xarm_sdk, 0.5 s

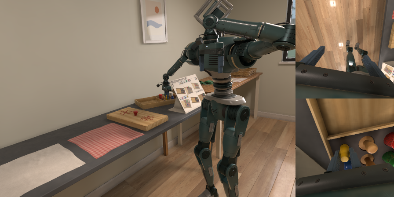R 89 -619 858, -1 0 -100, 0 -100 0, 27. L 359 293 1222, 0 0 -100, 1 -100 0, 110. Base. Camera 996 1000 1336, -38 -89 -25, -91 41 -8
right.set_servo_cartesian([88.9, -618.5, 858.4, 179.8, 0.4, -0.2])
right.set_gripper_position(206)
left.set_servo_cartesian([359.0, 292.6, 1222.2, 179.9, -0.1, 0.5])
left.set_gripper_position(850)
base.move(0.0, 0.0, 0.0)

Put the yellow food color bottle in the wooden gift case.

right.set_servo_cartesian([88.9, -618.6, 853.3, 179.8, 0.4, -0.2])
right.set_gripper_position(175)
left.set_servo_cartesian([358.9, 292.6, 1222.0, 179.9, -0.1, 0.5])
